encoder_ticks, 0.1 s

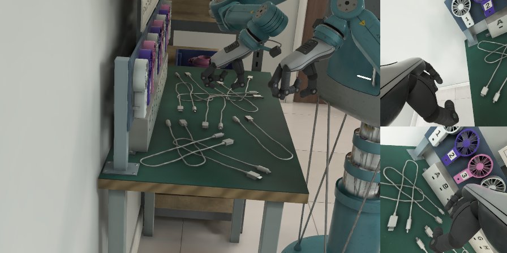R joints 64 32 -76 124 26 -115 91, 439 -157 135, -5 -15 -99, 94 -35 0, 27, tips 16 17 108, 16 73 108, 6 44 74. L joints 51 31 -46 132 27 -111 59, 446 138 210, 0 0 -100, -100 0 0, 27, tips 16 -16 108, 17 -73 108, 6 -44 74. Torso joints 290. Base. Camera 1181 1011 605, -45 -80 -39, -88 46 6
2774,2416,1180,3454,2339,739,3084,27,16,17,108,16,73,108,6,44,74,2631,2399,1523,3556,2361,783,2724,27,16,-16,108,17,-73,108,6,-44,74,290,0,0,2048

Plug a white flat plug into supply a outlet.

2903,2360,1023,3367,2477,738,3272,17,17,23,107,17,70,108,6,44,74,2629,2400,1522,3554,2359,787,2724,17,17,-24,107,17,-69,108,6,-44,74,291,0,0,2048
